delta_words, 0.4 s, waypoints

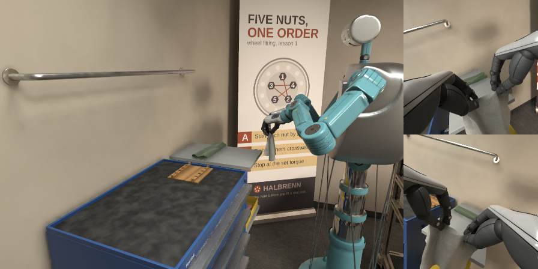R 372 327 1382, -34 89 -31, -90 -21 39, 0, tips 15 44 123, 21 54 126, 4 53 125. L 345 327 1316, 0 89 46, 90 20 -39, 0, tips 16 -41 124, 22 -55 126, 4 -54 126. Base. Camera 1439, 0 24 97, 100 1 0

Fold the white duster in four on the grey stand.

R right 1 near 1 tipaway 0t501509496i500491497m500498499 L up 1 near 1 tipaway 0t500490496i499508497m500504498
